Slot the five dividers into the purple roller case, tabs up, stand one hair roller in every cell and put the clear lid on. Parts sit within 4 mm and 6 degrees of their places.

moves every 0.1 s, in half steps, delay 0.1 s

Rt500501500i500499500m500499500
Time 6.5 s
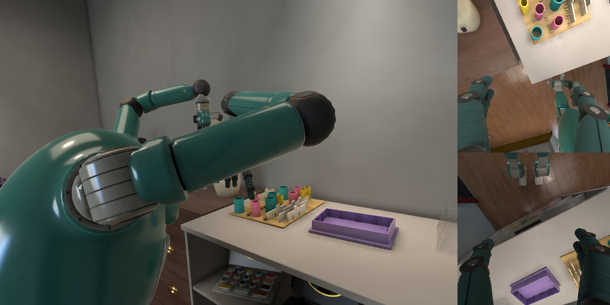C506 R505545438500600500465500594126t500425646i512574647m488574647e536499370 L476522522501600500535499406126t500575645i512426647m488426647e403478528

Rt500509500i500491500m500491500
R500498500t500512500i500488500m500488500
R500496500t500511499i500489499m500489499
Rt500508499i500490499m500490499
Rt500506500i500489500m500489500
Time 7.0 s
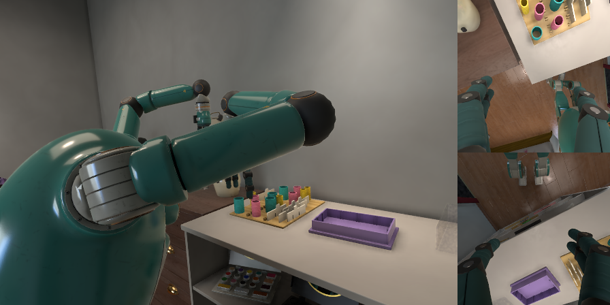C506 R505544438500600500465500594105t500438646i512560647m488560647e536498370 L476522522501600500535499406126t500575645i512426647m488426647e403478528

Rt500506500i500488500m500488500
Rt500506500i500488500m500488500
Rt500507500i500488500m500488500
Rt500508500i500488500m500488500
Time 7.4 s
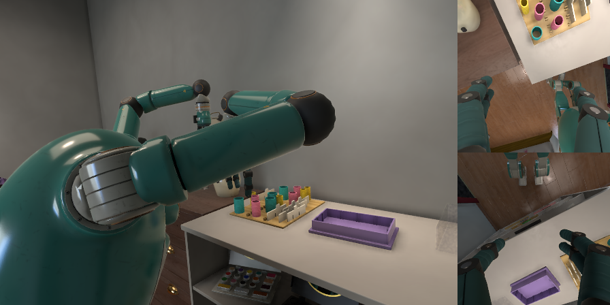C506 R505544438500600500465500594080t500447646i512544647m488544647e536498370 L476522522501600500535499406126t500575645i512426647m488426647e403478528

Rt500509500i500488500m500488500 B500500502
Rt500509500i500488500m500488500 B501501508
Rt500509500i500488500m500488500 B503503518
Rt500509500i500488500m500488500 B505505528
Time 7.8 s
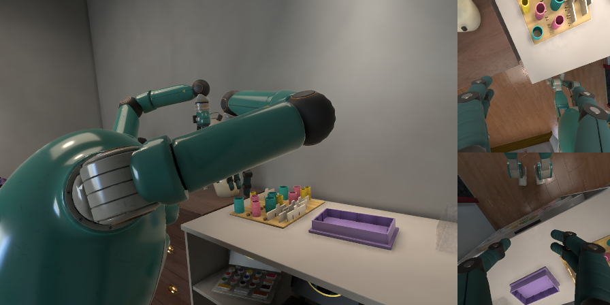C506 R504544440500600500463500593058t500456646i512532647m488532647e537498374 L475522523501600500536499407126t500575645i512426647m488426647e400478528

Rt500512500i500488500m500488500 B507507537
Rt500512500i500489500m500489500 B508508545
Rt500512500i500495500m500495500 B509510553
Rt500512500i500496500m500496500 B510511560
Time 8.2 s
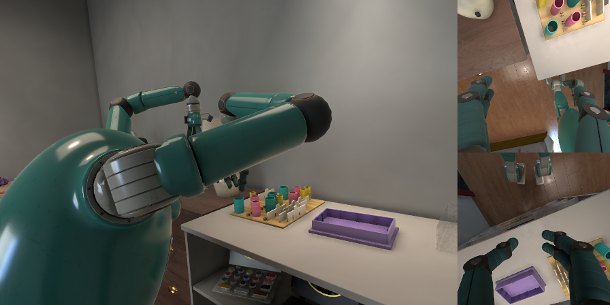C506 R501544453500600500452500588031t500470646i512518647m488518647e541498394 L462522532501600500547499412126t500575645i512426647m488426647e385478529

Rt500512500 B511512566
Rt500506498i500493498m500493498 B512513571
Rt500503500i500499500m500499500 B512514576
Rt500506498i500496499m500496499 B512515579
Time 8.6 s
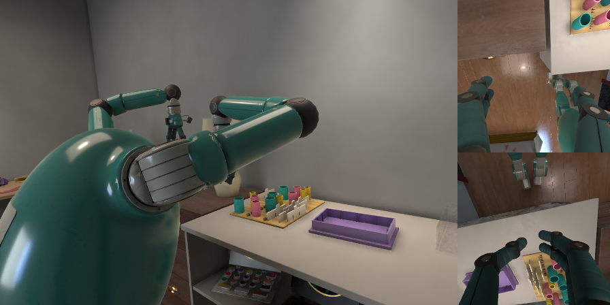C506 R489544478500600500433500575014t500482645i512513646m488513646e542498426 L433522546501600500566499425126t500575645i512426647m488426647e361478526

Rt500513496i500492497m500492497 B513515581
Rt500501501i500502501m500502501 B514515582
Rt500496502 B513515582
Ri500506502m500506502 B513515581
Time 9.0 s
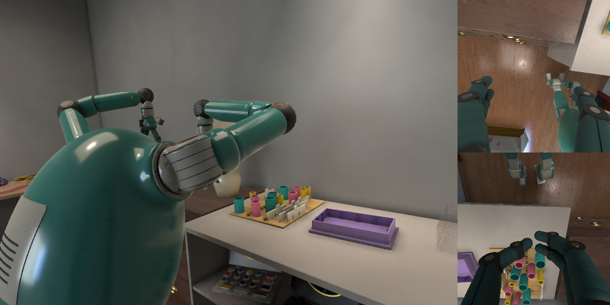C506 R474544498500600500419500559006t500488644i512511646m488511646e535498463 L404522552501600500581499441126t500575645i512426647m488426647e335478516

B513514578
B512513574
B511513570
B511512565
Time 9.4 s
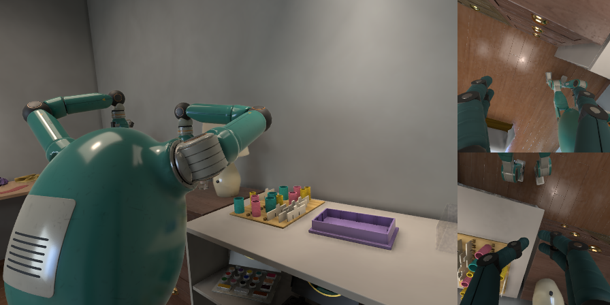C506 R450544517500600500407500536015t500484645i512515647m488515647e521498495 L369522552501600501593499463126t500575645i512426647m488426647e314478501

B510511558
B508509550
B507507542
B506506534
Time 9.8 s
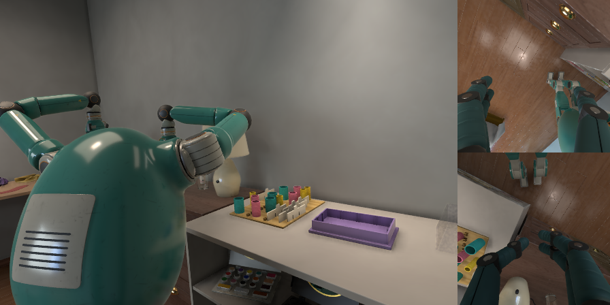C506 R435544525500600500403500523015t500484645i512515647m488515647e507498514 L349522547501600501597499477126t500575645i512426647m488426647e302478489

B504505525
B502503516
hold
hold
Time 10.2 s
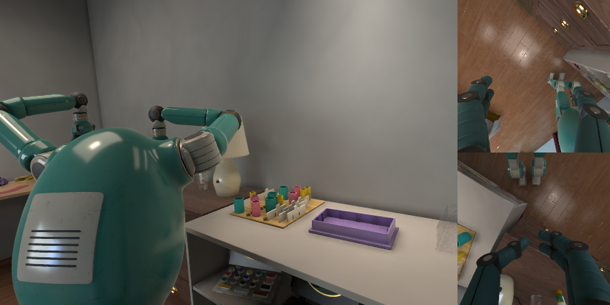C506 R427544527500600500401500516015t500484645i512515647m488515647e501498520 L340522544501600501599499483126t500575645i512426647m488426647e298478484

hold
hold
hold
hold
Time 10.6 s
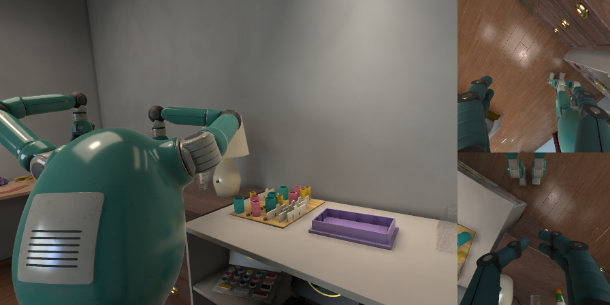C506 R427544527500600500401500516015t500484645i512515647m488515647e502498520 L341522544501600501599499483126t500575645i512426647m488426647e298478484

hold
R507500500500504500500
R519500501500512500500
R544500504500530500500
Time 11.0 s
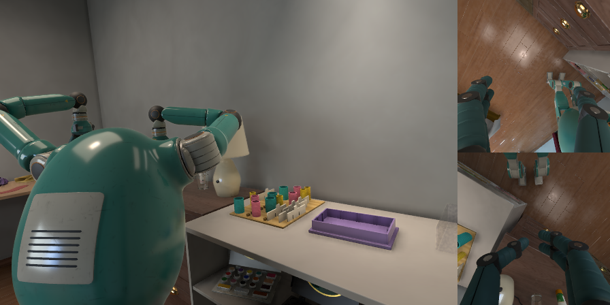C506 R430544527500600500403500523015t500484645i512515647m488515647e503498519 L341522544501600501599499483126t500575645i512426647m488426647e298478484

R569500507500550500500
R589500506498562499500
R596500506498568499500
R600500507500572497500
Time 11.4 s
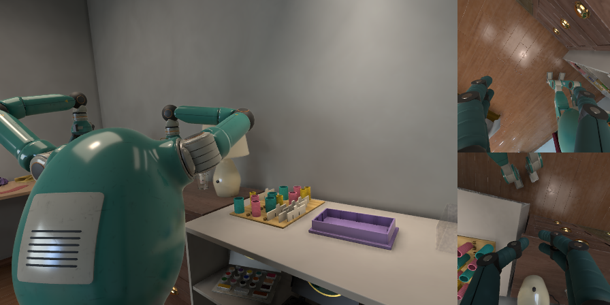C506 R446544529500600499419500559015t500484645i512515647m488515647e519498512 L341522544501600501599499483126t500575645i512426647m488426647e298478484

R602500508500572497500e578490442
R600500507500570497500e574490437
R600500507498570499500e569494434
R600500507500572497500
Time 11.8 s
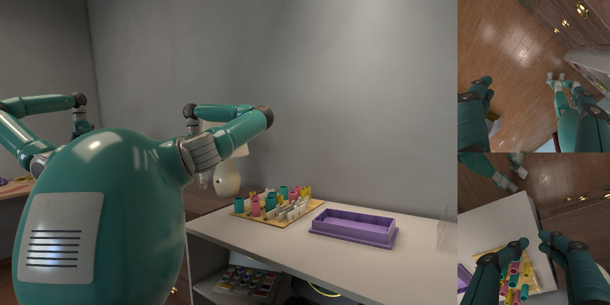C506 R471545531500600498467502594015t500484645i512515647m488515647e535497499 L341522544501600501599499483126t500575645i512426647m488426647e298478484

R600500507500572497500
R599498509501570498500
R602500508501570498500
R602500508501572496500
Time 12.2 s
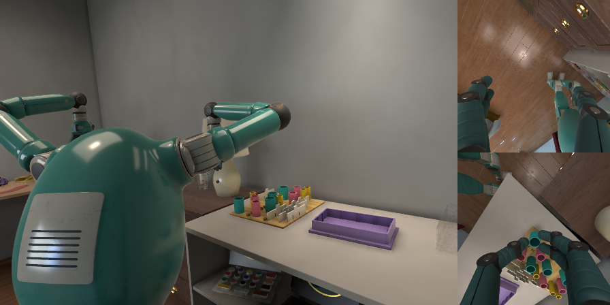C506 R493544533501600498520501598015t500484645i512515647m488515647e546497485 L341522544501600501599499483126t500575645i512426647m488426647e298478484

R600500507501572496500
R600500507500570497500
R600500507500570497500
R600500507501570496500e516496457
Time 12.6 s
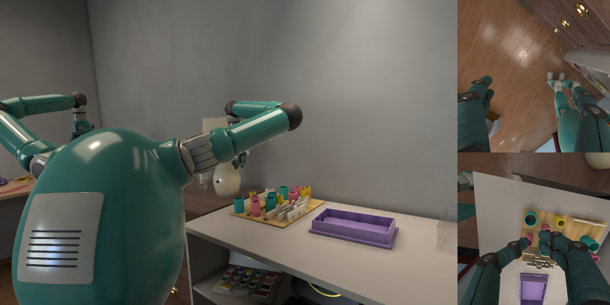C506 R512544534501600497562501579015t500484645i512515647m488515647e552498474 L341522544501600501599499483126t500575645i512426647m488426647e298478484

R599500509501570496500e512494462
R599500509502572497500
R600506507502572497500
R600522507501570496500
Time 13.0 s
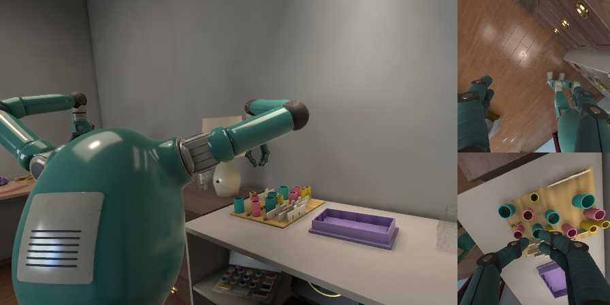C506 R536545536502600497596499529015t500484645i512515647m488515647e554497467 L341522544501600501599499483126t500575645i512426647m488426647e298478484

R599538509502570494500
R600556507502570494500
R600566507503570495500
R600570507502570497500
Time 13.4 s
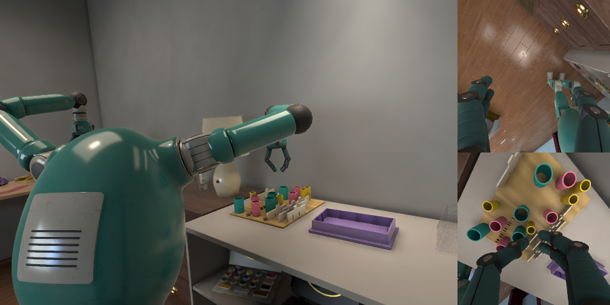C506 R555556538503600497599496484015t500484645i512515647m488515647e555501465 L341522544501600501599499483126t500575645i512426647m488426647e298478484

R597570508502570497500
R590568507502564494500
R579560507502556494500e495518524
R551542504502538497500
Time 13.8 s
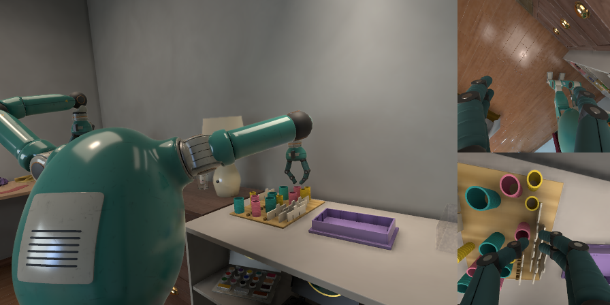C506 R574570540504600495580494440015t500484645i512515647m488515647e555506469 L341522544501600501599499483126t500575645i512426647m488426647e298478484

R528522502502520497500
hold
hold
R500500500500500500500
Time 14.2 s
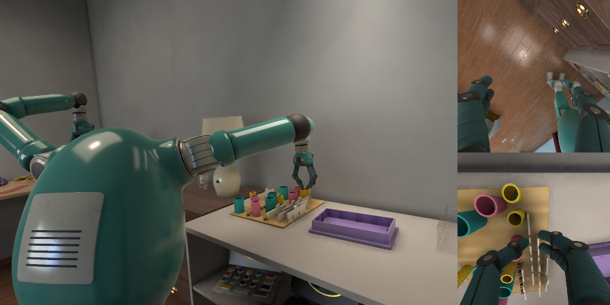C506 R578573540504600496574494433015t500484645i512515647m488515647e555507470 L341522544501600501599499483126t500575645i512426647m488426647e298478484

hold
hold
R498500503
R497500508
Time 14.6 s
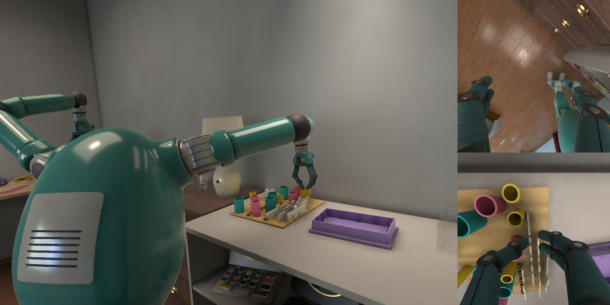C506 R578573540504600496574494433015t500484645i512515647m488515647e555507471 L341522544501600501599499483126t500575645i512426647m488426647e298478484

R498504510
R498512510
R498528506
R500542503
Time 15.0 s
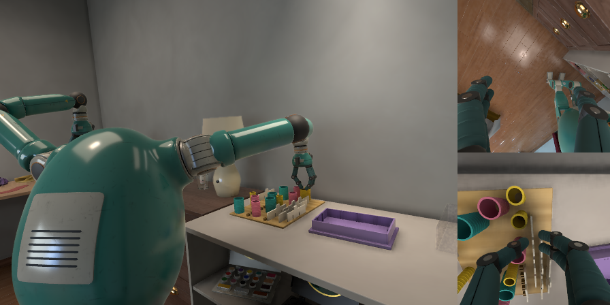C506 R577577542504600496574494433015t500484645i512515647m488515647e554508473 L341522544501600501599499483126t500575645i512426647m488426647e298478484

R500550500
R500548500t500504500i500495500m500495500
R500534500t500505500
R500518500t500505500i500494500m500494500
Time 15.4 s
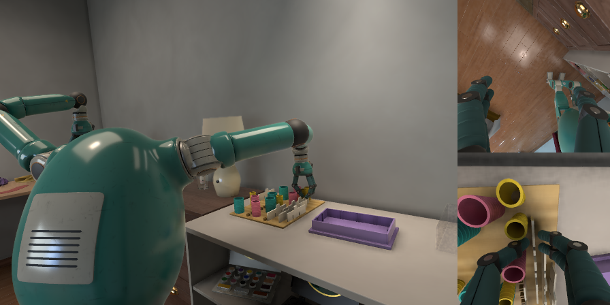C506 R577586542504600496574494433009t500487645i512512647m488512647e554512474 L341522544501600501599499483126t500575645i512426647m488426647e298478484

R500508500t500505500i500494500m500494500
Rt500505500i500494500m500494500
Rt500502500i500495499m500495499
Rt500509495i500493496m500493496
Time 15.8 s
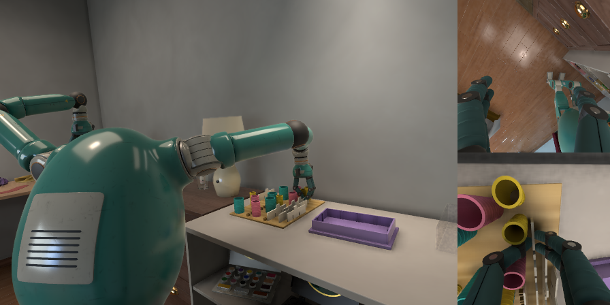C506 R577587542504600496574494433001t500490646i512508648m488508648e554512474 L341522544501600501599499483126t500575645i512426647m488426647e298478484

Rt500518489i500486492m500486492
Rt500525484i500481489m500481489
R500498500t500524486m500481490
R500486500t500523487
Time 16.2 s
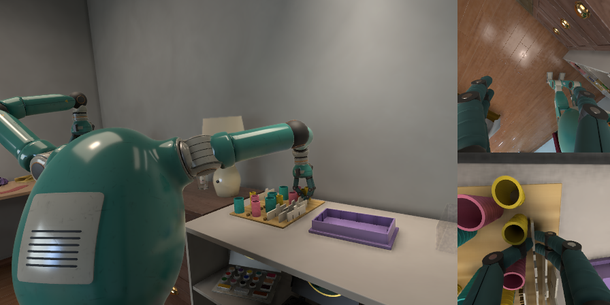C506 R577586542504600496574494433000t500492644i512507646m488507646e554512474 L341522544501600501599499483126t500575645i512426647m488426647e298478484

R500468500
R500442500
R500426500
R498440499
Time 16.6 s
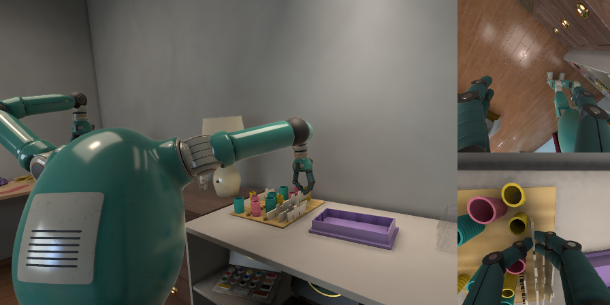C506 R577576542504600496574494433000t500492644i512507646m488507646e555509472 L341522544501600501599499483126t500575645i512426647m488426647e298478484

R501466496500498500500
R500486483500488500500
R501496464499474502500
R501500440499456502500
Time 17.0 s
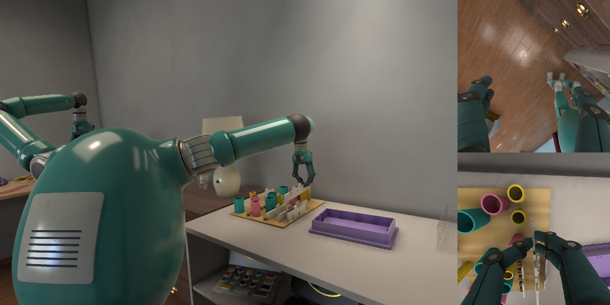C506 R578571537505600497582494443000t500492644i512507646m488507646e556506468 L341522544501600501599499483126t500575645i512426647m488426647e298478484

R502500418500442500500
R503500406500434500500
R502498404499430502500
R500498402499430502500
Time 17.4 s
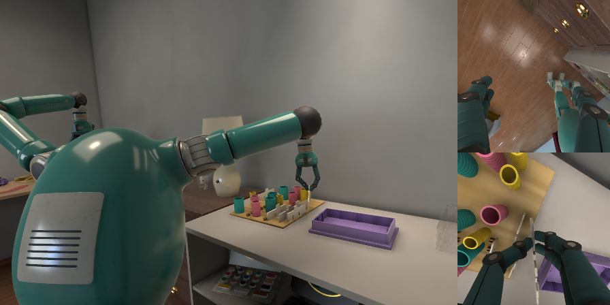C506 R578571517506600499599494489000t500492644i512506646m488507646e558500448 L341522544501600501599499483126t500575645i512426647m488426647e298478484

R502500401499430502500
R503500402499430502500e483474407
R503500402499430502500
R502504404499430502500
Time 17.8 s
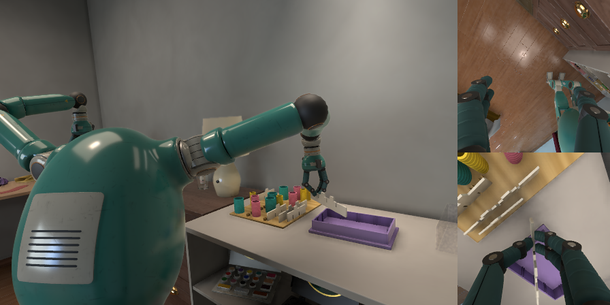C506 R579571498505600502594494534000t500492644i512506646m488507646e554494427 L341522544501600501599499483126t500575645i512426647m488426647e298478484

R502510401497430500500
R502512411499436502500
R501514425499444502500
R501512450499462502500
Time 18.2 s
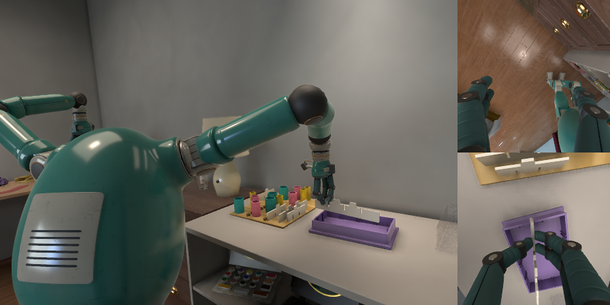C506 R579574479504600504569494572000t500492644i512506646m488507646e547491412 L341522544501600501599499483126t500575645i512426647m488426647e298478484

R501506474498480499500
R500502490
hold
hold
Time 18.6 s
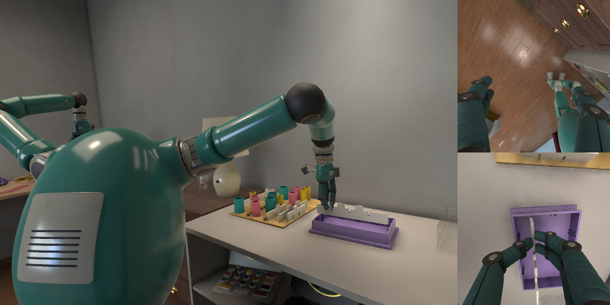C506 R579575476504600504562494578000t500492644i512506646m488507646e546490410 L341522544501600501599499483126t500575645i512426647m488426647e298478484

hold
R502504501503500500500
R500510503504500498500
R499520502503500495500e501508496
R500528500502500497500
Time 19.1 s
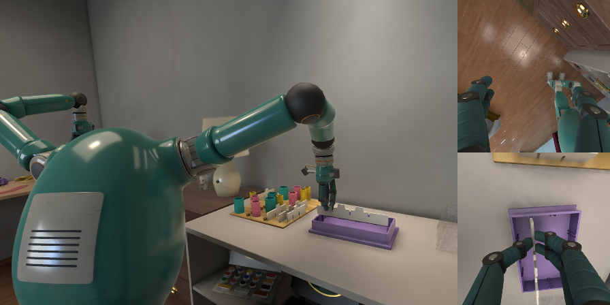C506 R579577476505600506562492578000t500492644i512506646m488507646e546491409 L341522544501600501599499483126t500575645i512426647m488426647e298478484

R500524500
R500514500501500498500
R500506500
hold
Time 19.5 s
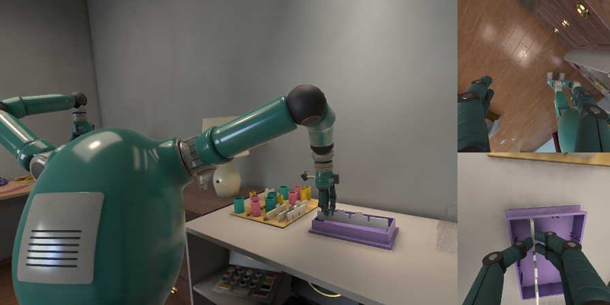C506 R579580476507600507562490578000t500492644i512507646m488507646e546491410 L341522544501600501599499483126t500575645i512426647m488426647e298478484

hold
Rt500512495i500490496m500490496
Rt500501500i500499500m500499500
Rt500499500i500501500m500501500
Rt500498499i500503499m500503499
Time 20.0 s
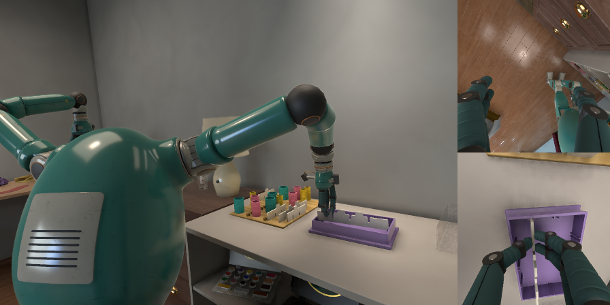C506 R579580476507600507562490578001t500490645i512508647m488508647e546491410 L341522544501600501599499483126t500575645i512426647m488426647e298478484

Rt500497499i500503499m500503499
Rt500495500i500506500m500506500
Rt500495501
Rt500497501
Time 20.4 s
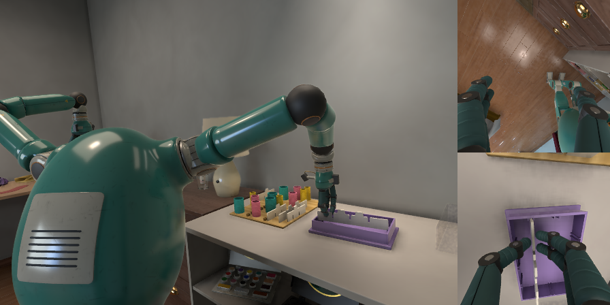C506 R579580476506600507562490578011t500485645i512513646m488513646e546491410 L341522544501600501599499483126t500575645i512426647m488426647e298478484

hold
Ri500501500m500501500
R506500495
R516498487499502502500
R530498475
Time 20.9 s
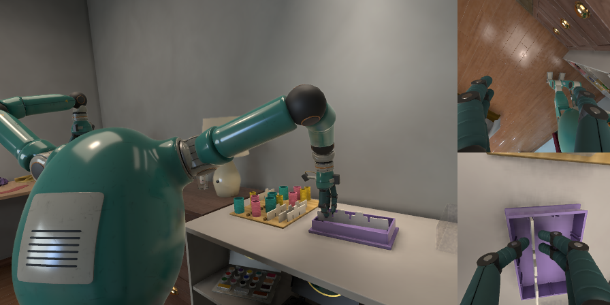C506 R581580475506600507562491578014t500484645i512515646m488515646e546491409 L341522544501600501599499483126t500575645i512426647m488426647e298478484

R547498462498500503500
R553498456498500503500
R548500460498500503500
R535500471498500503500t500505500i500495500m500495500
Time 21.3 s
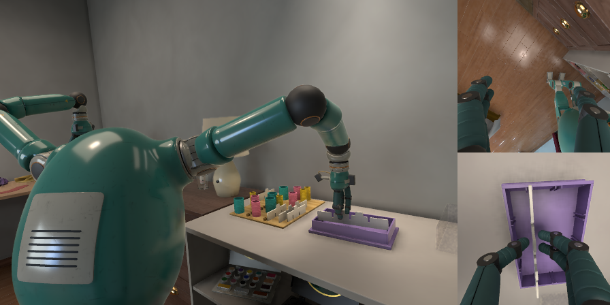C506 R591580467504600505563493578014t500484645i512515646m488515646e546492409 L341522544501600501599499483126t500575645i512426647m488426647e298478484

R520500485
R508500496t500505500i500495500m500495500
Rt500505500i500495500m500495500
Rt500505500i500495500m500495500
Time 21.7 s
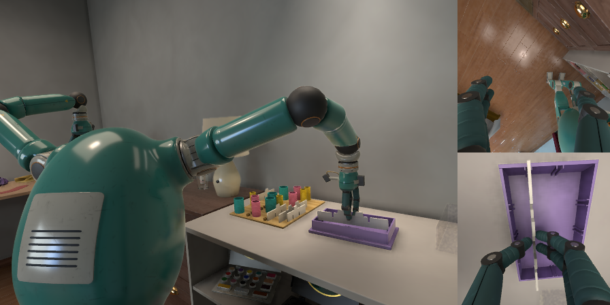C506 R594580465503600505563494578003t500490645i512510647m488510647e546492409 L341522544501600501599499483126t500575645i512426647m488426647e298478484

R500502500t500501500i500495500m500495500
R500506500t500505497i500496498m500496498
R500514500t500515492i500489494m500489494
R500520500t500524486i500484491m500483491
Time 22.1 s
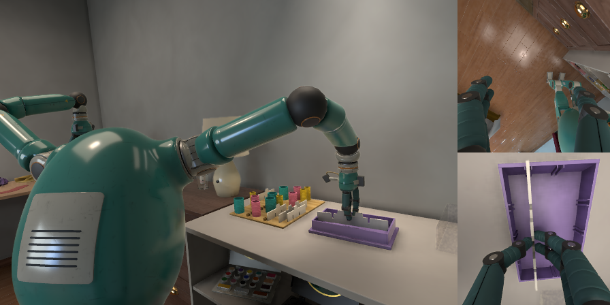C506 R594581465503600505563494578000t500491645i512507646m488507646e547492410 L341522544501600501599499483126t500575645i512426647m488426647e298478484

R501522498t500525485i500482490m500482490
R500522500i500482491
R500522500
R500522500
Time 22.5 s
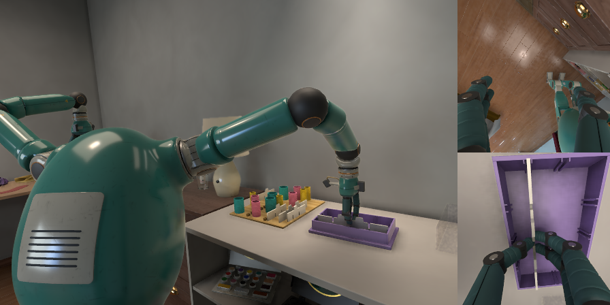C506 R594586465503600505563494578000t500493644i512507646m488507646e548493411 L341522544501600501599499483126t500575645i512426647m488426647e298478484

R500518500
R498514499
hold
R500514500
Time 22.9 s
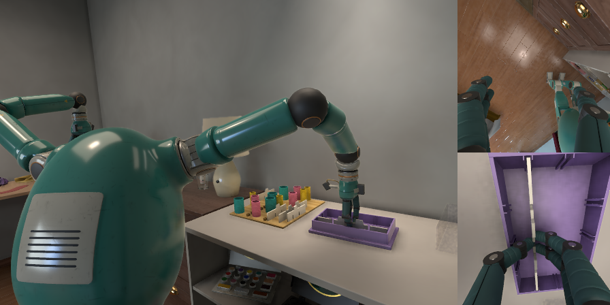C506 R594587465503600505563494578000t500493644i512507646m488507646e548493412 L340522544501600501599499483126t500575645i512426647m488426647e298478484

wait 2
R500508500t500512494i500490496m500490496
R500504500t500499500i500499500m500499500
R500500500t500499500i500501500m500501500e499506494
R500494500t500498500i500503500m500503500
R500486500t500497500i500504500m500504500
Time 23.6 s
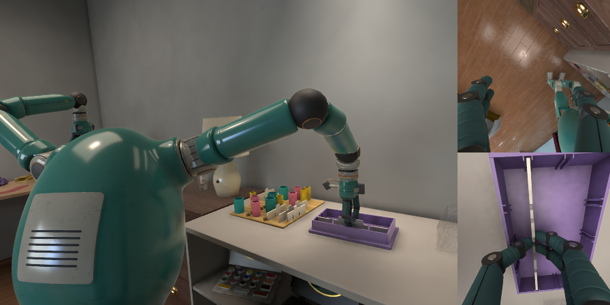C506 R594586465503600505563495578002t500490644i512509646m488510646e548494411 L341522544501600501599499483126t500575645i512426647m488426647e298478484

R499474504500498500500t500495500i500505500m500505500
R492450514498490499500t500495500
R484432530495478497500i500503500
R471446555492458494500t500498501
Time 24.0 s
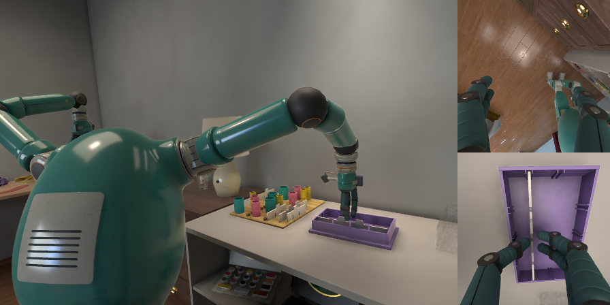C506 R592577468504600504556495583012t500485645i512514646m488514646e546492410 L341522544501600501599499483126t500575645i512426647m488426647e298478484

R458474580490440493500
R450492595486430492500t500502499i500497499m500498499
R447500600483426493500t500499500i500501500m500501500
R446502601481424496500t500503499i500498500m500498500
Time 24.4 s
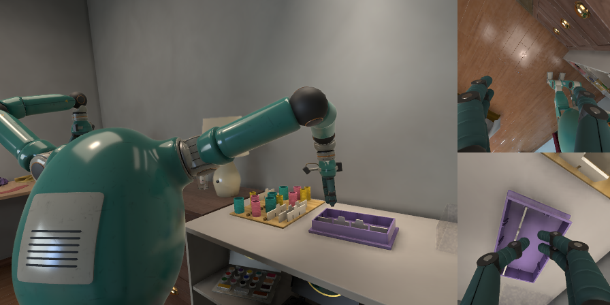C506 R582573486509600497510502599012t500485645i512513646m488514646e551493420 L341522544501600501599499483126t500575645i512426647m488426647e298478484

R446500601480424498500t500506498i500496499m500496499
R446500601478426499500t500510496i500493497m500493497
R447502600478428499500t500498502i500502501m500502501
R450502595477432501500t500494503m500504502
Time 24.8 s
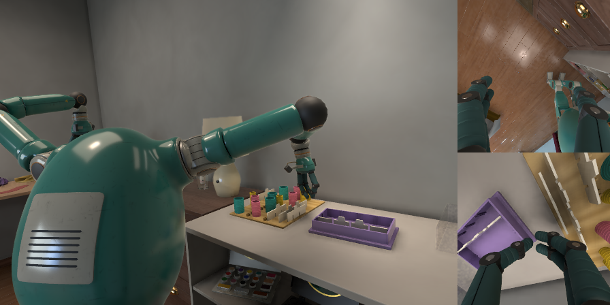C506 R570573507515598488456517588002t500491643i512510645m488510644e557498441 L341522544501600501599499483126t500575645i512426647m488426647e298478484

R456500584479440502500
R468500556486458502500
R484500530492478501500e496504537
R495500511497492500500
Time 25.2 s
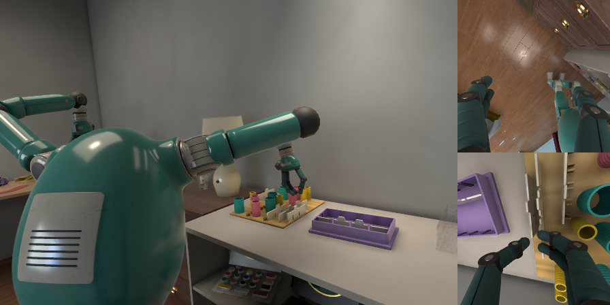C506 R563573520519597482430526567012t500485646i512514647m488514647e557502457 L341522544501600501599499483126t500575645i512426647m488426647e298478484

R498500503500498500500
hold
hold
R501504498
R501512496
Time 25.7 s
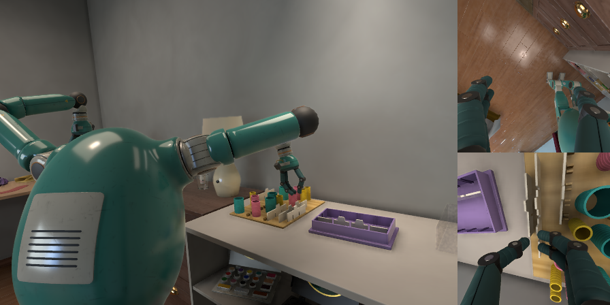C506 R563573521519597482430526566012t500485646i512514647m488514647e557502457 L341522544501600501599499483126t500575645i512426647m488426647e298478484

R499526494
R497536493
R498542496
R500540500t500505500i500496500m500496500
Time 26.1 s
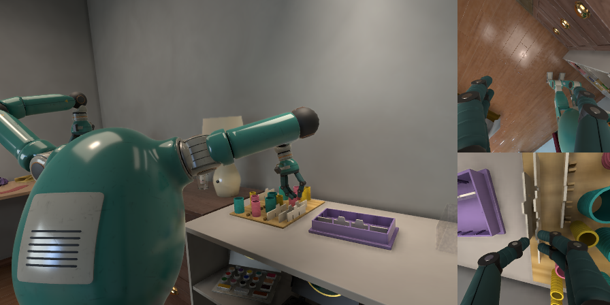C506 R563579519519597482430526566012t500485646i512514647m488514647e557503457 L341522544501600501599499483126t500575645i512426647m488426647e298478484

R500530500i500495500m500495500
R500516500t500506500i500495500m500495500
R501506498t500505500i500495500m500495500
Rt500501500i500495500m500495500
